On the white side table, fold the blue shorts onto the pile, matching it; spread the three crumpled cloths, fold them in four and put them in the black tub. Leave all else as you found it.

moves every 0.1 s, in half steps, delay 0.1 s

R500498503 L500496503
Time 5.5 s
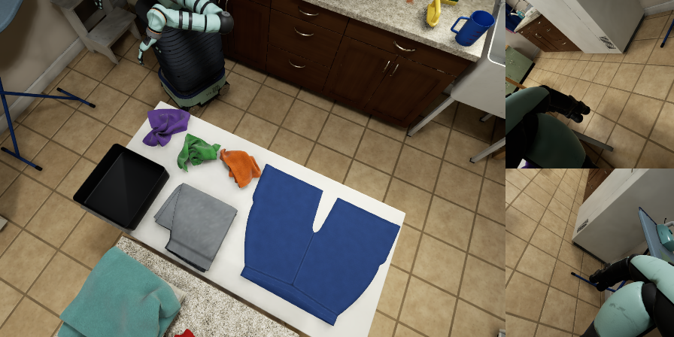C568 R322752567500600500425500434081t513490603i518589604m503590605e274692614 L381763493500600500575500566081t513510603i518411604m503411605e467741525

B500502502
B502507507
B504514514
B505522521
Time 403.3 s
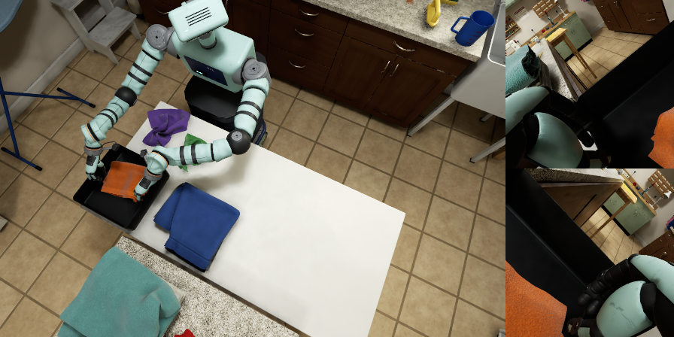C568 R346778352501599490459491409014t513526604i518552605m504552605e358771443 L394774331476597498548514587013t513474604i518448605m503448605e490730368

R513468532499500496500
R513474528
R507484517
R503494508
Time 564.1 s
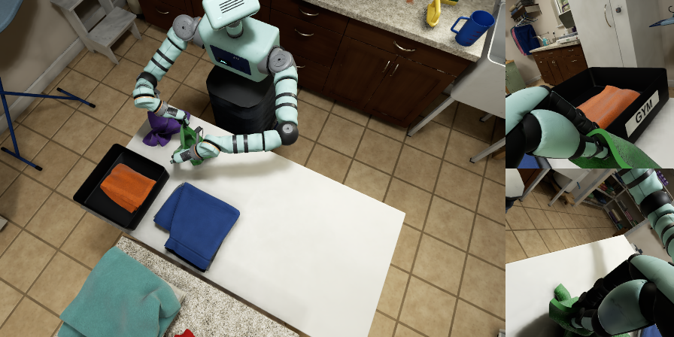C568 R429766407514599491597484483000t513532605i518542606m503540604e378770465 L423768369453583528579526556000t513467606i518455606m504457606e535738383

R513438508494508495500 L499444506482520506500
R511436509495508496500 L497444507483520507500
R511436509495510496500 L497444507483520507500
R511436509494510495500e497472485 L497442507481520508500
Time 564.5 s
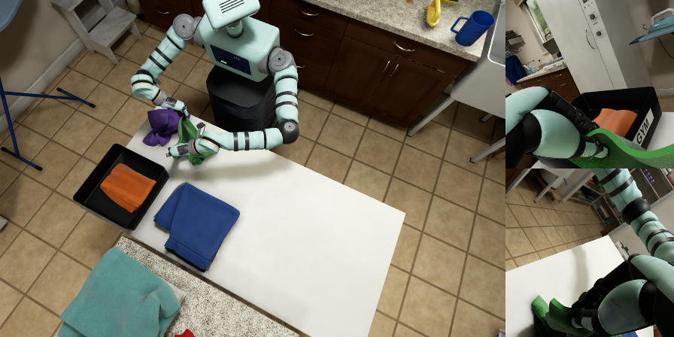C568 R431753409516598485596481478000t513532605i518542606m503540604e375763462 L423757370453585524585536539000t513467606i518455606m504457606e535736382

R509436509494508495500e499474486 L497442507480520507500
R509434509494508495500 L498442504482520506500
R507434510494508495500 L496438505483520507500
R504436509494508495500 L496438508481520508500
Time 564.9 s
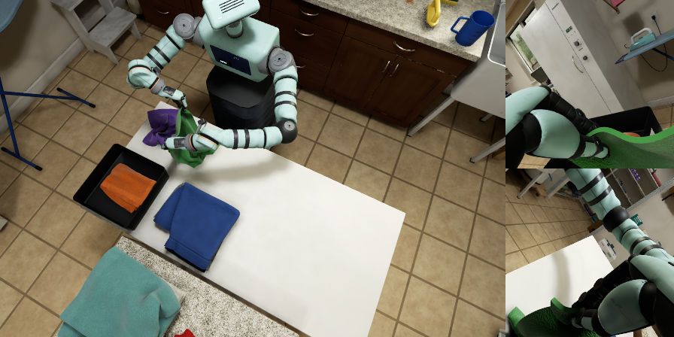C568 R433737410519596479593476472000t513532605i518542606m503540604e374756460 L422743370451585519587546518000t513467606i518455606m504457606e532734382

R504438509495510496500 L496438508481520508500
R501438509495510496500e499466491 L496438508484518509500
R500438510492508496500 L494438509488518511500
R498440511493508497500 L491436509492516513500
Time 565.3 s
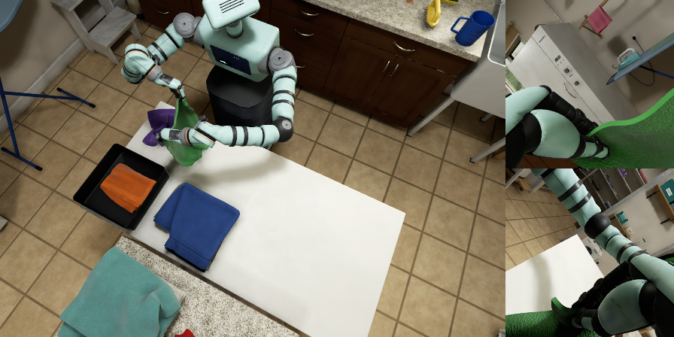C568 R434725411520595474590472467000t513532605i518542606m503540604e373747459 L421731371449584516586552502000t513467606i518455606m504457606e528732383

R497442512495508496500 L490436510493516515500
R495444511495508496500 L488436511493516515500
R494446512493508497500 L485438513492514513500
R494446512493508497500e499472498 L483440515494514512500
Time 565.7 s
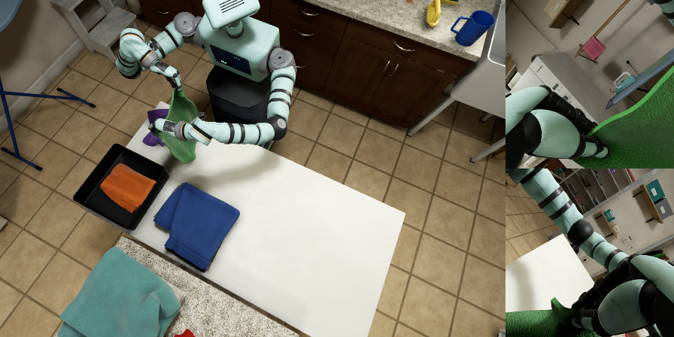C568 R433713413520593469588469463000t513532605i518542606m503540604e371738459 L418718373442580518579560488000t513466606i518455606m504457606e521729384

R492448513495508496500 L483440515495514514500
R493452510495506496500 L484442512495512514500e463472510
R493454510496506498500 L484444512495512511500e463470514
R493456510494506499500 L485446513495512511500e457476516
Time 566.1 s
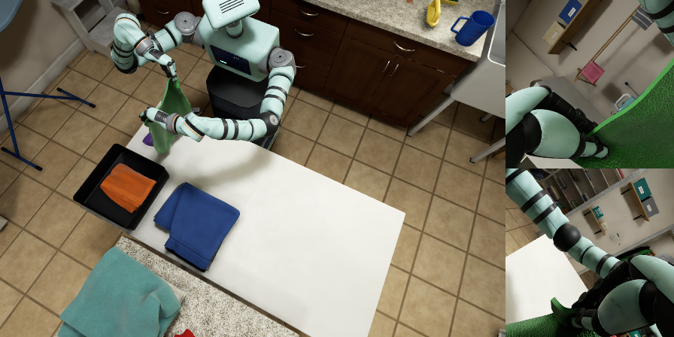C568 R431703415521591465585465460000t513533605i518542605m503539604e370731460 L413705375437575521572566478000t513466606i518455606m504457606e513723386

R493460510494506499500 L485450513495510511500
R493462510496506498500 L485454513494508509500
R494466509496506498500 L488460511496508508500
R497480507 L496476508
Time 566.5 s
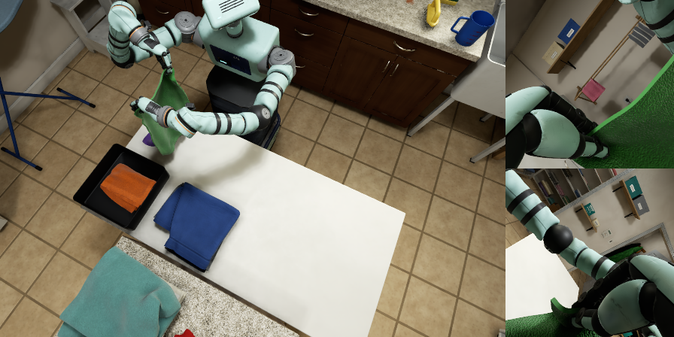C568 R429694417520590461582463457000t513533605i518542605m503539604e370725461 L410695378434571524565570470000t513466606i518455606m504457606e505718389

L501490504
R503496500
hold
hold
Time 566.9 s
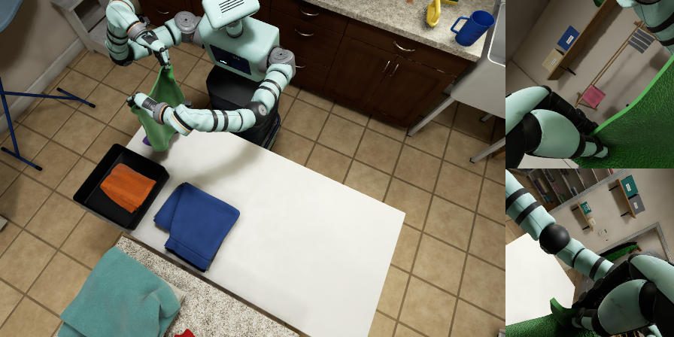C568 R428693417520589460582462457000t513533605i518542605m503539604e369724462 L409693378434571524564571469000t513466606i518455606m504457606e504717390

hold
hold
R504498502 L505496504
R504498502
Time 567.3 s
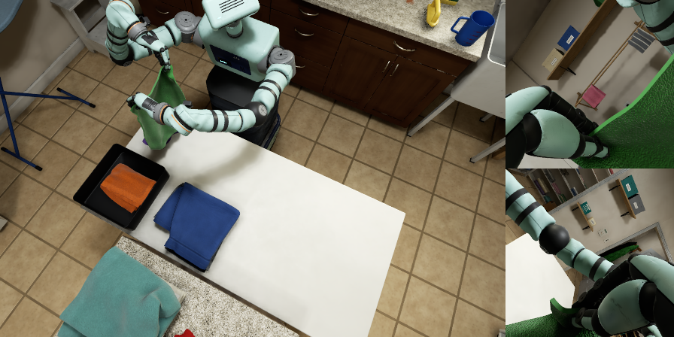C568 R428693417520589460582462457000t513533605i518542605m503539604e370725462 L409693378434571524564571469000t513466606i518455606m504457606e504718390

hold
hold
L502498503
hold
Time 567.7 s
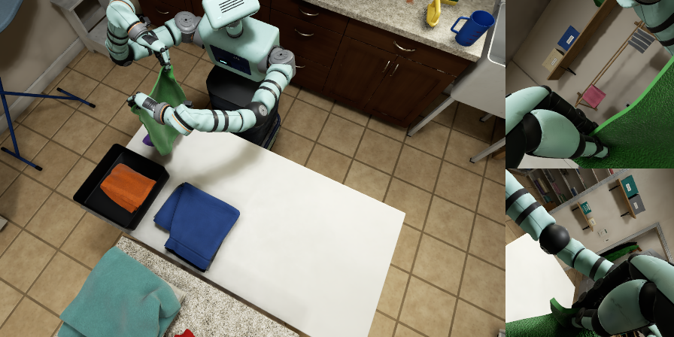C568 R428693417520589460582462457000t513533605i518542605m503539604e370725462 L409693378434571524564571469000t513466606i518455606m504457606e505718389

hold
hold
hold
hold
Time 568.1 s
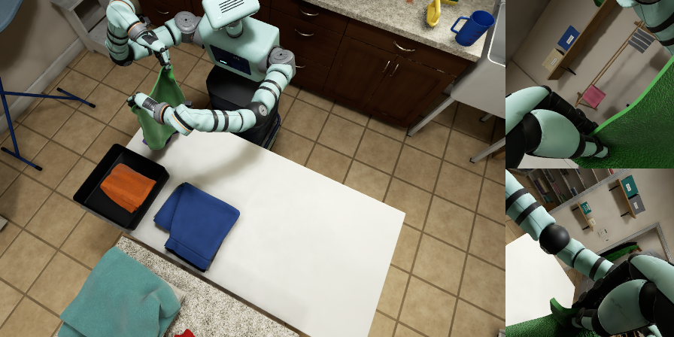C568 R428693417520589460582462457000t513533605i518542605m503539604e370725462 L409693378434571524564571469000t513466606i518455606m504457606e505718389

hold
hold
hold
hold
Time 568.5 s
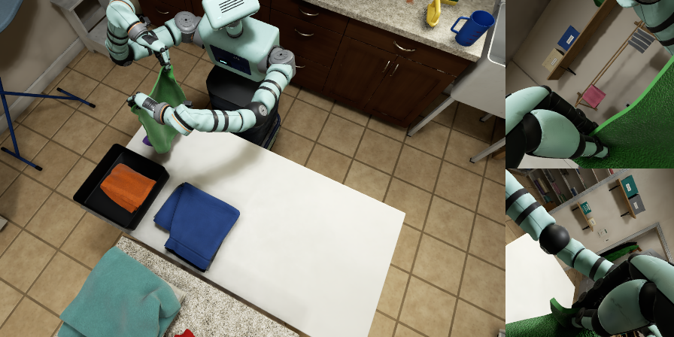C568 R428693417520589460582462457000t513533605i518542605m503539604e370725462 L409693378434571524564571469000t513466606i518455606m504457606e505718389

hold
hold
hold
hold
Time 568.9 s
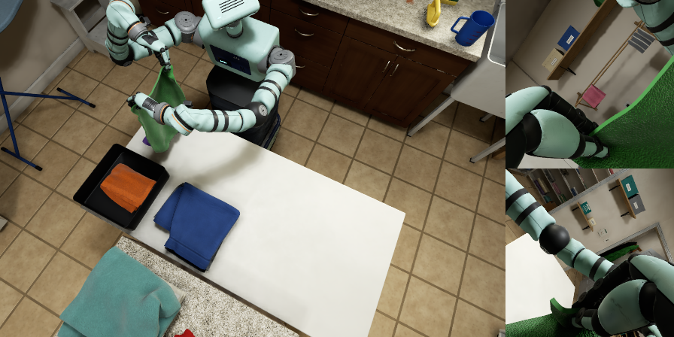C568 R428693417520589460582462457000t513533605i518542605m503539604e370725462 L409693378434571524564571469000t513466606i518455606m504457606e505718389

hold
hold
hold
hold
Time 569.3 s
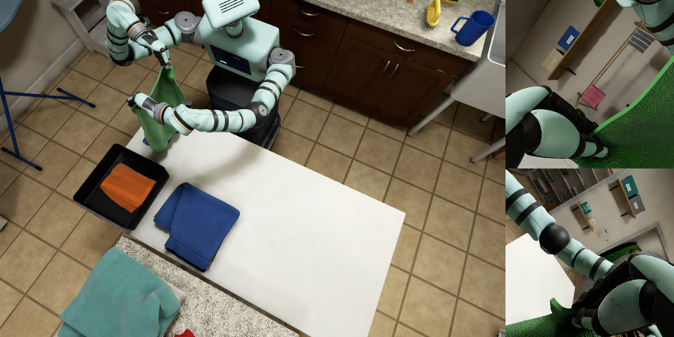C568 R428693417520589460582462457000t513533605i518542605m503539604e370725462 L409693378434571524564571469000t513466606i518455606m504457606e505718389

hold
hold
hold
hold
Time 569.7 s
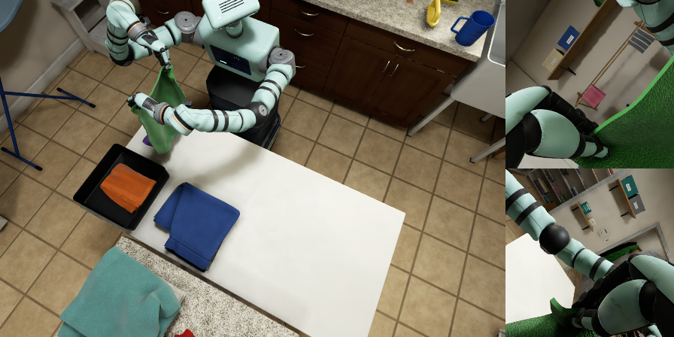C568 R428693417520589460582462457000t513533605i518542605m503539604e370725462 L409693378434571524564571469000t513466606i518455606m504457606e505718389

hold
hold
hold
hold
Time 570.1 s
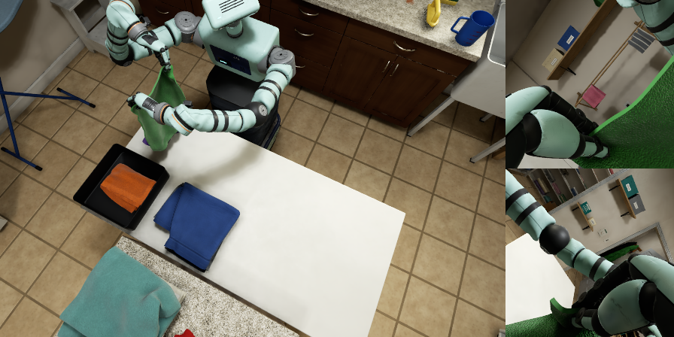C568 R428693417520589460582462457000t513533605i518542605m503539604e370725462 L409693378434571524564571469000t513466606i518455606m504457606e505718389

hold
hold
hold
hold
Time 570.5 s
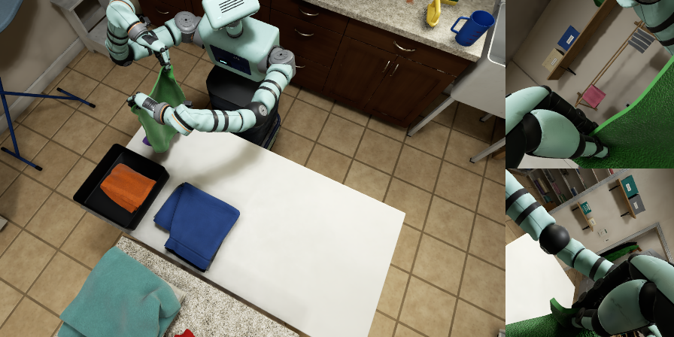C568 R428693417520589460582462457000t513533605i518542605m503539604e370725462 L409693378434571524564571469000t513466606i518455606m504457606e505718389

hold
hold
B500506500
B499518500
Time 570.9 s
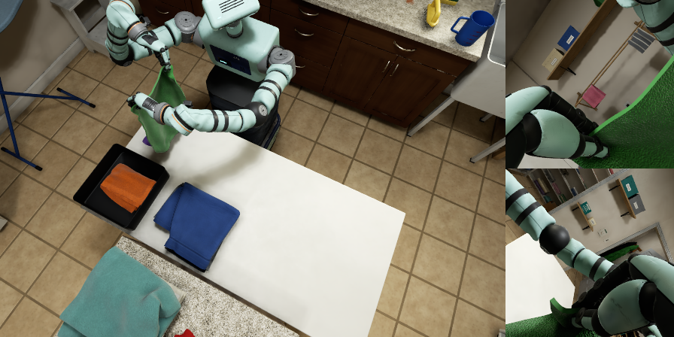C568 R428693417520589460582462457000t513533605i518542605m503539604e370725461 L409693378434571524564570469000t513466606i518455606m504457606e505718389

B498531500
B497543501
B497552501
B497559501
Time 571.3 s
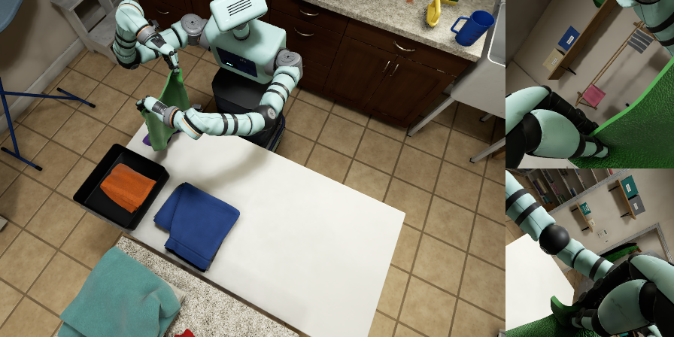C568 R442693411520589460582462457000t513533605i518542605m503539604e387724454 L423693372434571524564570469000t513466606i518455606m504457606e523718382

B497561501
B497561501
B497557501
B497550501
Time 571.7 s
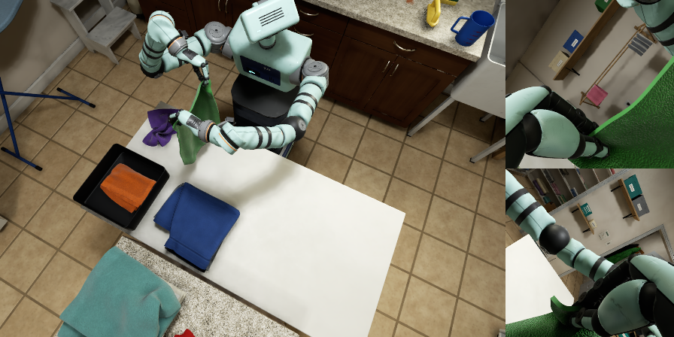C568 R470693399520589460582462457000t513533605i518542605m503539604e411725444 L451693360433571524564571470000t513466606i518455606m504457606e546718372

B497540501
B498529501
B499516500
hold
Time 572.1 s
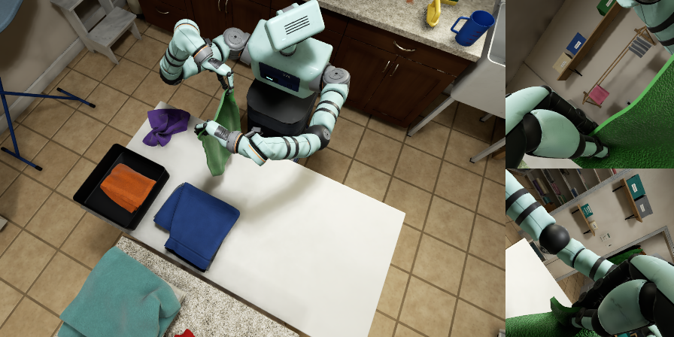C568 R484693394520590460582463457000t513533605i518542605m503539604e423725439 L465693355433570524564571470000t513466606i518455606m504457606e559717367

hold
hold
hold
hold
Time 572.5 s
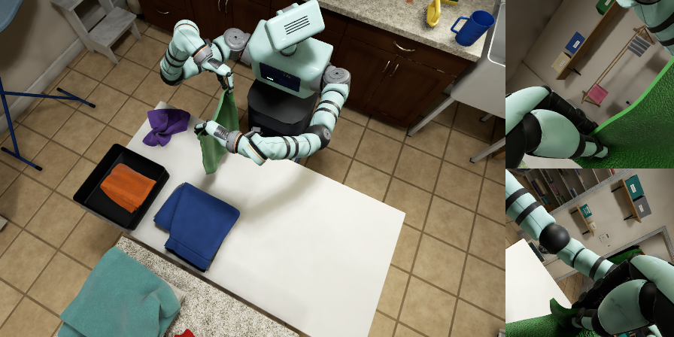C568 R482693395521589460582462457000t513533605i518542605m503539604e423725439 L463693356434571524564570470000t513466606i518455606m504457606e559718367

hold
hold
hold
hold
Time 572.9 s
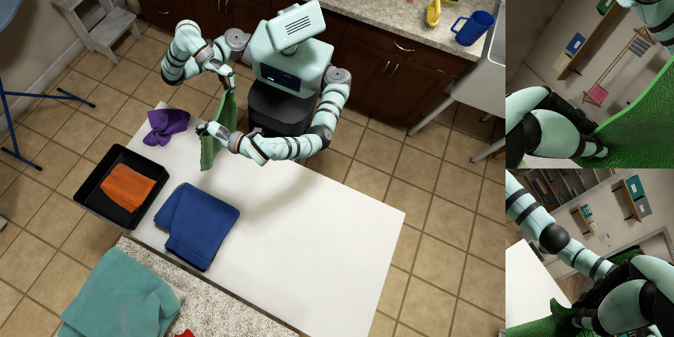C568 R483693394520589460582462457000t513533605i518542605m503539604e423725439 L464693355433571524564571470000t513466606i518455606m504457606e559718367

hold
hold
hold
hold
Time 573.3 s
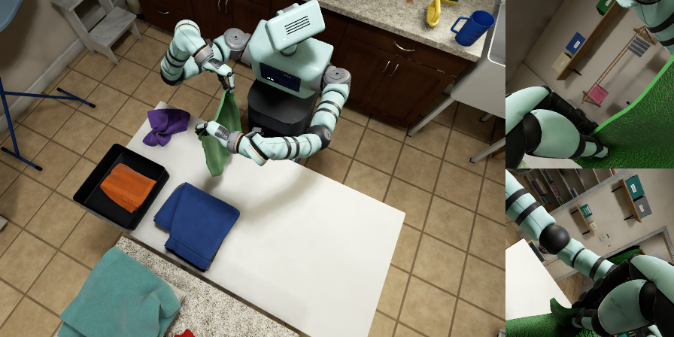C568 R483693394520589460582462457000t513533605i518542605m503539604e423725439 L463693356434571524564571470000t513466606i518455606m504457606e559718367

hold
hold
hold
hold
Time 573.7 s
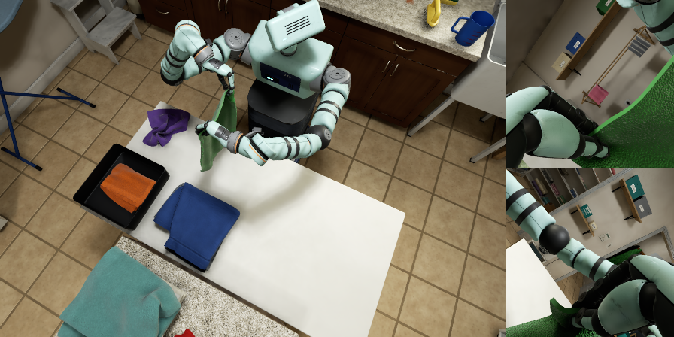C568 R482693394520589460582462457000t513533605i518542605m503539604e423725439 L463693356434571524564571470000t513466606i518455606m504457606e559718367

hold
hold
hold
hold
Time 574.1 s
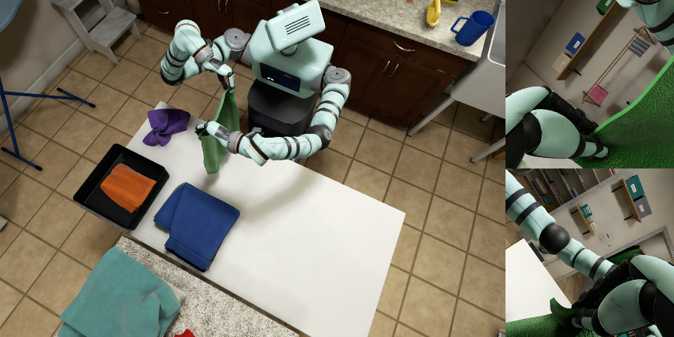C568 R483693394520589460582462457000t513533605i518542605m503539604e423725439 L463693356434571524564571470000t513466606i518455606m504457606e559718367

hold
hold
hold
hold
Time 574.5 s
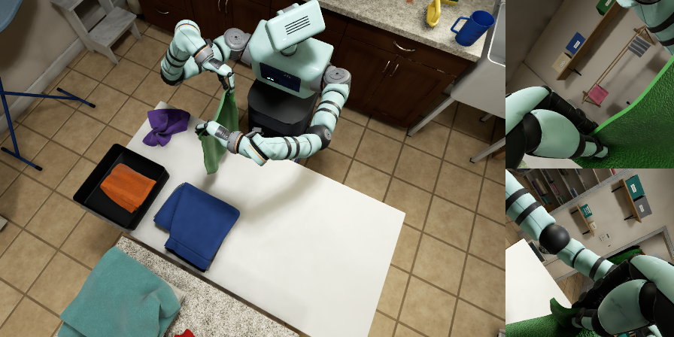C568 R483693394520589460582462457000t513533605i518542605m503539604e423725439 L463693356434571524564571470000t513466606i518455606m504457606e559718367

hold
hold
hold
hold
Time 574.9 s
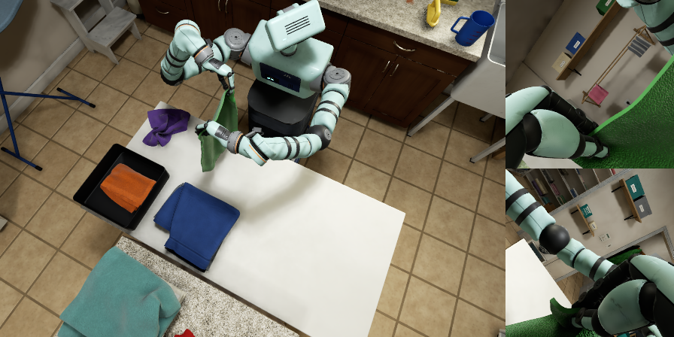C568 R483693394520589460582462457000t513533605i518542605m503539604e423725439 L463693356434571524564571470000t513466606i518455606m504457606e559718367

hold
hold
hold
hold
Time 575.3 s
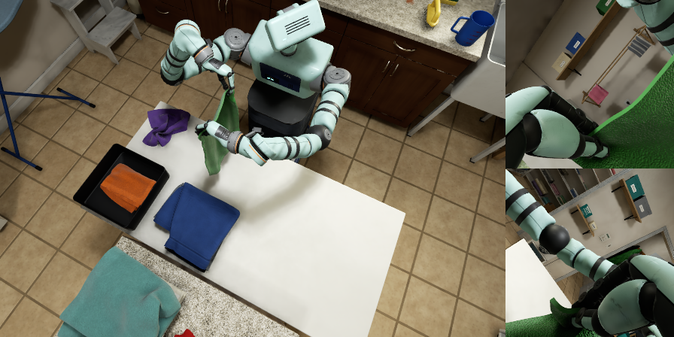C568 R483693394520589460582462457000t513533605i518542605m503539604e423725439 L463693356434571524564571470000t513466606i518455606m504457606e559718367

hold
hold
hold
hold
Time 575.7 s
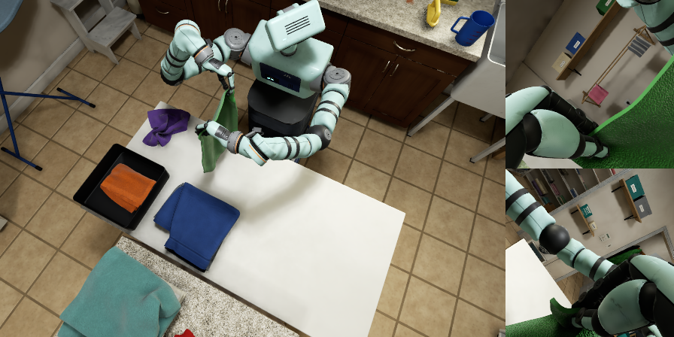C568 R483693394520589460582462457000t513533605i518542605m503539604e423725439 L463693356434571524564571470000t513466606i518455606m504457606e559718367

hold
hold
hold
hold
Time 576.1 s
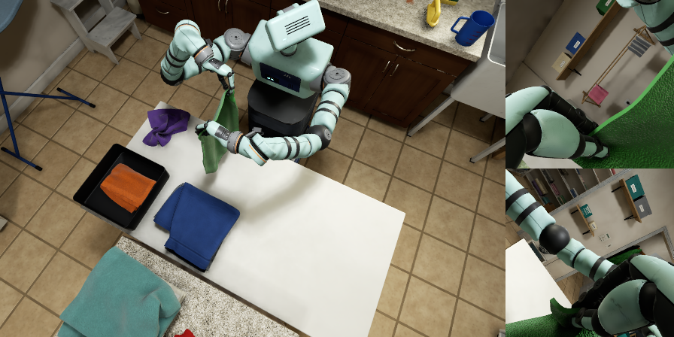C568 R483693394520589460582462457000t513533605i518542605m503539604e423725439 L463693356434571524564571470000t513466606i518455606m504457606e559718367

hold
R504508502502498503500 L501510502
R504520502505494506500 L500524500e492528499
R504528502506492508500 L500534500e492536496
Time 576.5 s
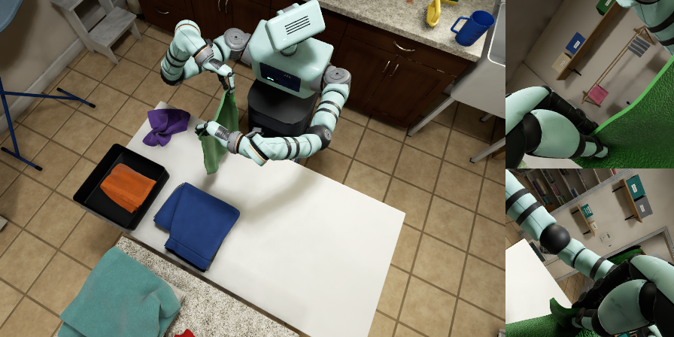C568 R483695394519590461583464458000t513533605i518542605m503539604e423725439 L463695355433571524564571470000t513466606i518455606m504457606e559720367

R504530502509494509500 L498536501497500500500
R504534502510492510500 L500538500
R504534502508492511500 L503538500497500500500
R504538502508492511500 L503542500499500498500
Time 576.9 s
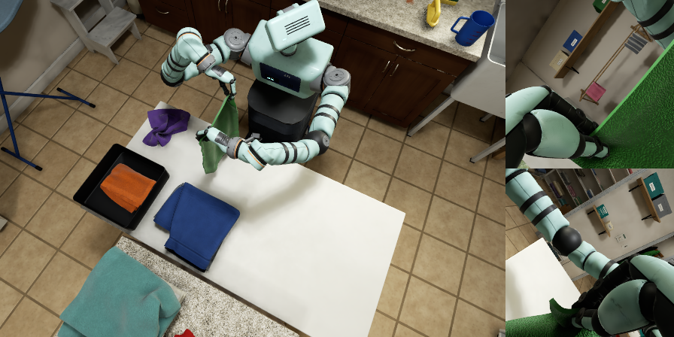C568 R483703395515594468588473461000t513533605i518542605m503539604e423727439 L463704355434571523564570469000t513466606i518455606m504457606e560728365

R506540501510492510500 L506544501499500498500
R512544496510492510500 L513544498498500497500
R520546493508492511500e513526483 L521544492
R527548490507494510500 L527546490498500497500
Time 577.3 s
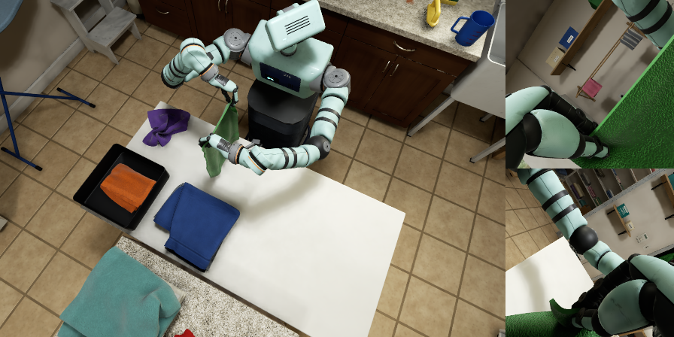C568 R485714394508597476592484465000t513533605i518542605m503540604e424731438 L465715354435573522566568468000t513466606i518455606m504457606e564735364

R532548487507494510500 L531546488498500497500
R532546487506496508500 L531544488499500496500
R531544488504498505500 L531544488498502494500
R532544489502500503500 L532544489496502495500
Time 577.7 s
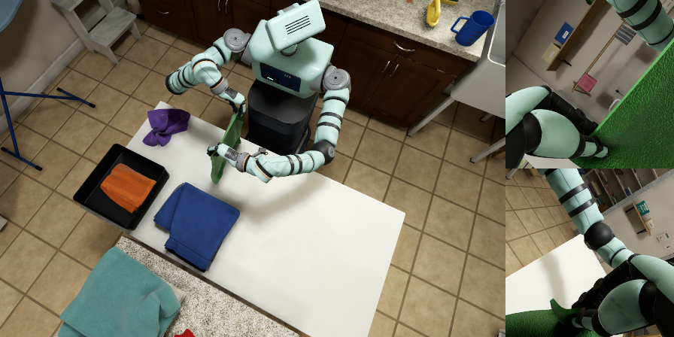C568 R490724391504598480594490467000t513533605i518542605m503540604e427736434 L470725351437575521567566468000t513466606i518455606m504457606e570742363

R533544488502502503500e523536481 L532542489496500495500
R534542485502502503500e526536478 L533540488498500494500
R535542484502500503500 L534540485498500494500
R537542486502500503500 L534540485498500494500
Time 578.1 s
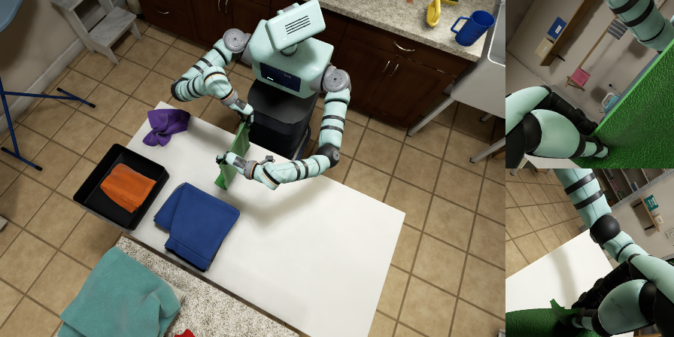C568 R498736387501599483594494467000t513533605i518542605m503540604e432743430 L478736347440578519570563466000t513466606i518455606m504457606e576747362

R537538486501502502500 L537538486496500495500
R537538486501502502500 L535536487496502495500
R537536486502502503500 L535534487e524510500
R537532486 L534532485499500496500e524510500
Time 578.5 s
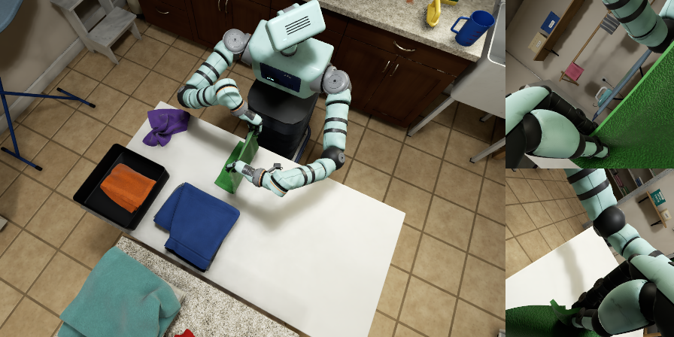C568 R505744384499599484594496466000t513533605i518542605m503540604e438748426 L485744344442580518572560465000t513466606i518455606m504457606e583751362

R537530486500500503500 L535530484498500494500e521510502
R535530484500500503500 L535528487496500495500
R534526485501502502500 L533524488496500495500
R532524489501502502500e533520488 L531522488
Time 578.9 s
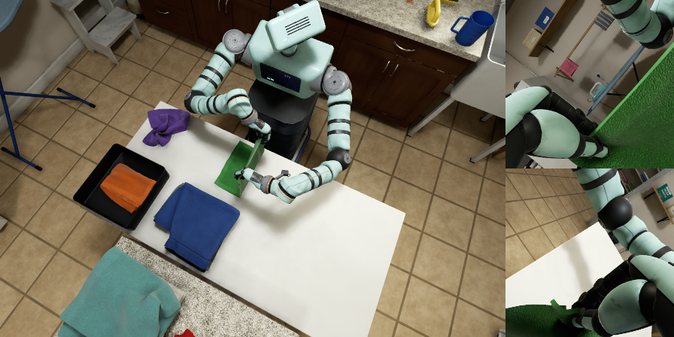C568 R513751380497599486594498465000t513533605i518542605m503540604e445752423 L493751340445582517574557464000t513466606i518455606m504457606e588754363

R529520489501500502500e532520489 L528520487498500497500
R527518490501500502500 L527518490499500496500
R525514490 L524514492499500496500
R514506495 L512506496
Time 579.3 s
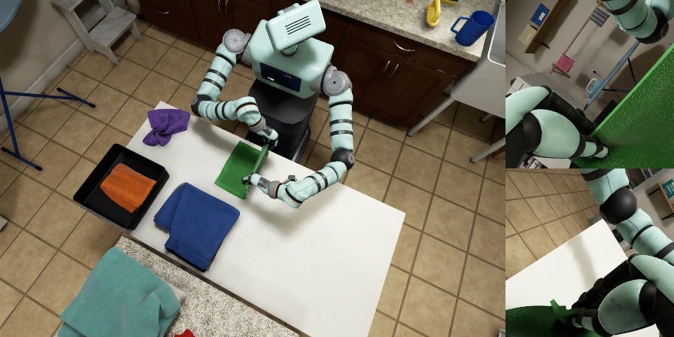C568 R520756377495599487593500465000t513533605i518542605m503540604e451754420 L499756337447583516575555464000t513466606i518455606m504457606e592755363

hold
R498498504498500501500
hold
R500496503
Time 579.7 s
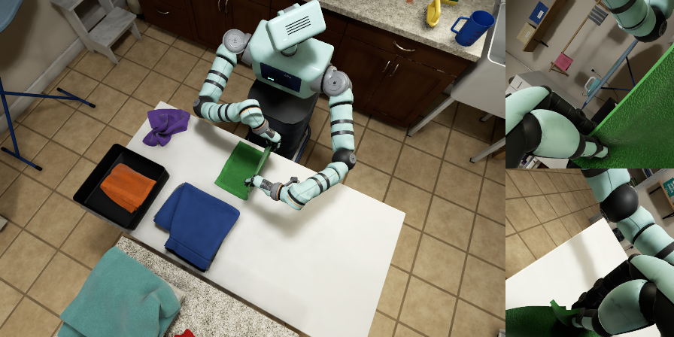C568 R521757376495599487593500464000t513533605i518542605m503540604e451755420 L500757336447584516576554464000t513466606i518455606m504457606e592755363

hold
hold
R497496502 L497496502
hold
hold
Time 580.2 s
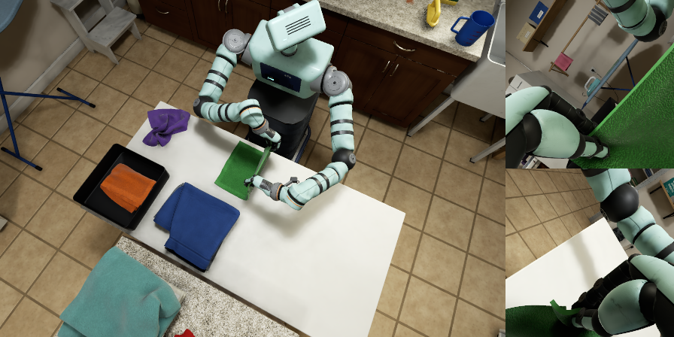C568 R521757376495599487593500465000t513533605i518542605m503540604e451754420 L500757336448584516576554464000t513466606i518455606m504457606e592755363

hold
hold
R509506499 L510508500
R518518494501502502500 L519518496499500498500
R526526491 L526524491498500497500
